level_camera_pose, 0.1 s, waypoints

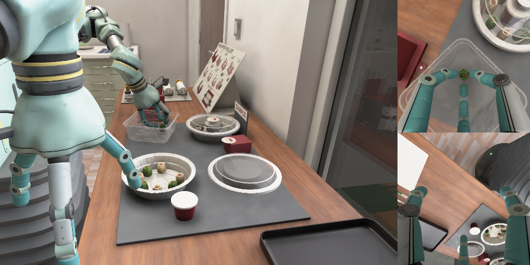R -143 222 267, 0 100 0, -29 0 96, 142, tips 0 -82 147, 71 41 147, -71 41 147. L -134 373 927, 37 89 26, 86 -22 -46, 28, tips 0 22 147, 19 -11 146, -19 -11 146. Base. Camera 425, 1 41 91, 100 -2 0
R464555317500600500471500596142t500500500i500500500m500500500 L467593482537589526586478454028t500500500i500500500m500500500 B500500500

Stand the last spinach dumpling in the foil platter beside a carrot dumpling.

L467598482537589526586477454029
